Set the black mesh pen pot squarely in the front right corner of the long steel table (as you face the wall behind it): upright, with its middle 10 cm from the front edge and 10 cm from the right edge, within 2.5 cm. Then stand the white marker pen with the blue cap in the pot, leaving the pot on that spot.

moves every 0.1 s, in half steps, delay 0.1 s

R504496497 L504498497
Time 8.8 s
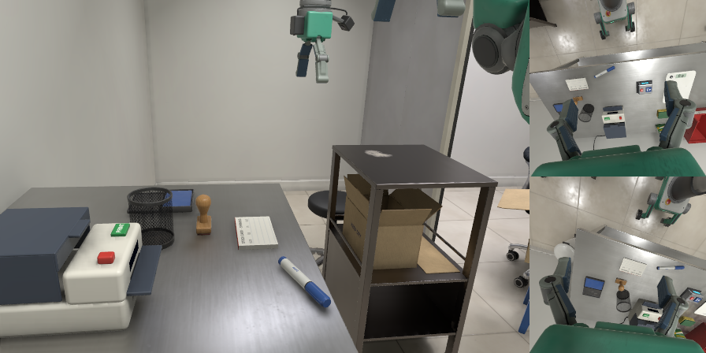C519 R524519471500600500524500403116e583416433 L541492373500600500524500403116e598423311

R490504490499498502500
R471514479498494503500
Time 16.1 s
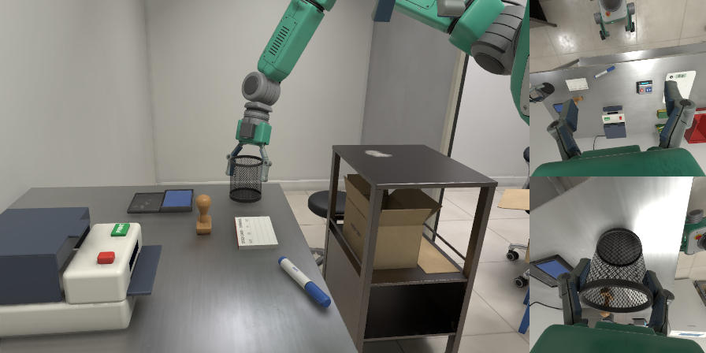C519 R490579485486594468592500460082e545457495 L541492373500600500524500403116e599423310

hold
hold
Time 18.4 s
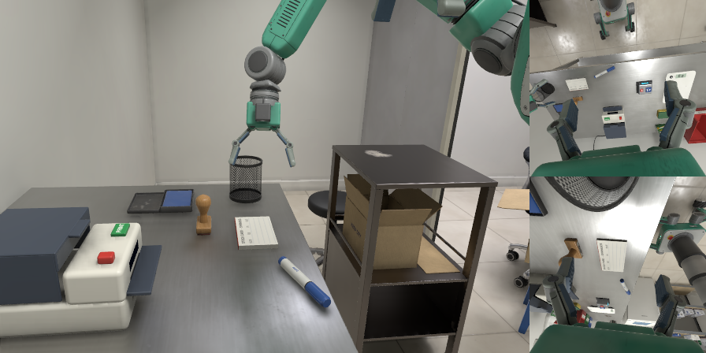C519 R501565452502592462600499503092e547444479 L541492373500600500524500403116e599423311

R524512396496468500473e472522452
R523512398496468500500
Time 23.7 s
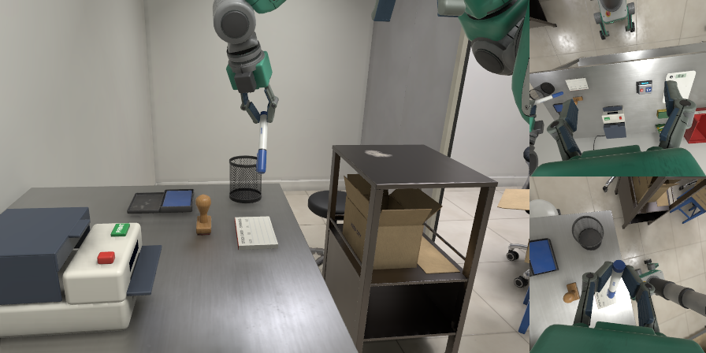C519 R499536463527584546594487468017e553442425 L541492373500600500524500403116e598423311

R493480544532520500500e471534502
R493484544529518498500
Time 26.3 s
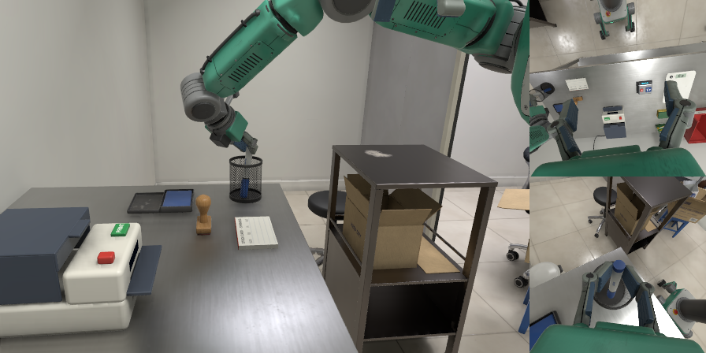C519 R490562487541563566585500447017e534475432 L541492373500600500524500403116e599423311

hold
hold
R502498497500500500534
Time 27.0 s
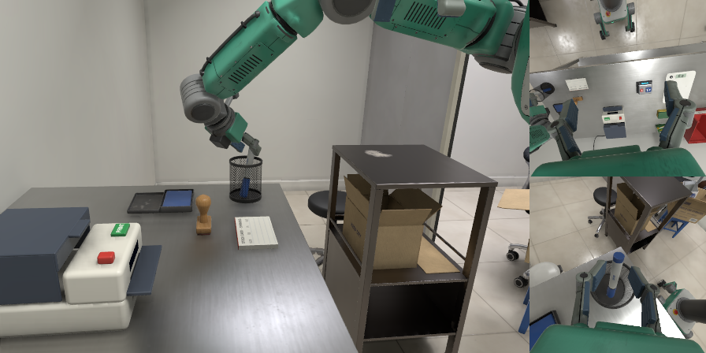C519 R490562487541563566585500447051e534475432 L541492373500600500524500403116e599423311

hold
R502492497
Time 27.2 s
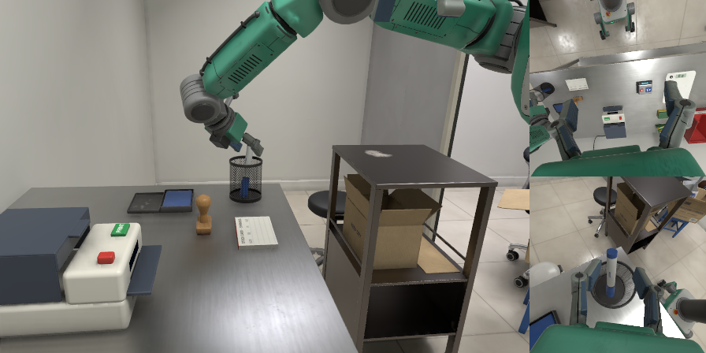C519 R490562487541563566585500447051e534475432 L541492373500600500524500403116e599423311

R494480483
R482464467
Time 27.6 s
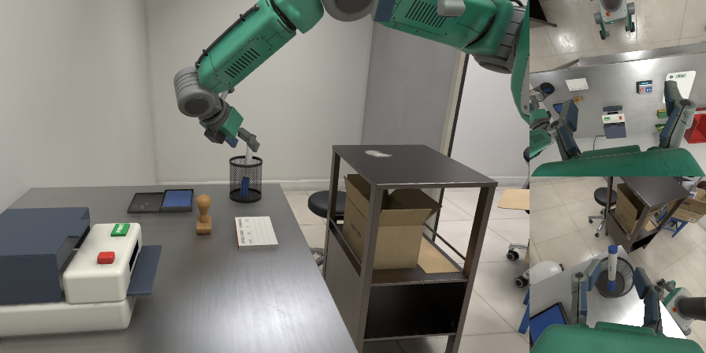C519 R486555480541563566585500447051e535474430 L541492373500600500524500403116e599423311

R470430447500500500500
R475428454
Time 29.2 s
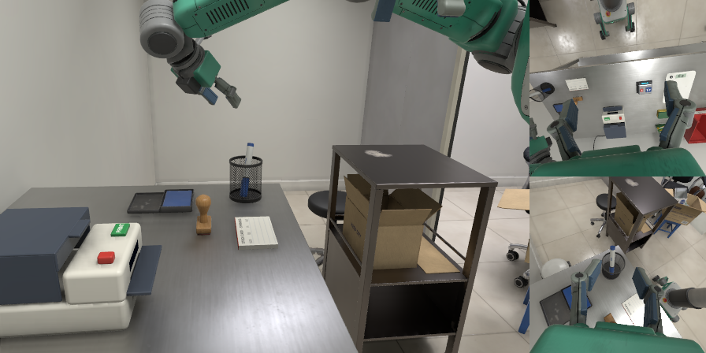C519 R478530467541563566585500447051e537467429 L541492373500600500524500403116e599423311

hold
hold
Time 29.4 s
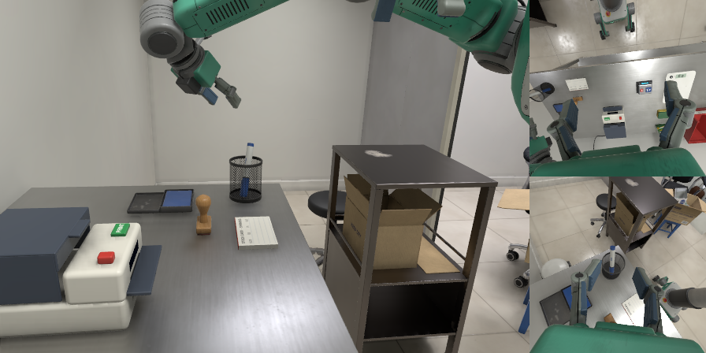C519 R478530467541563566585500447051e537467429 L541492373500600500524500403116e599423311

done
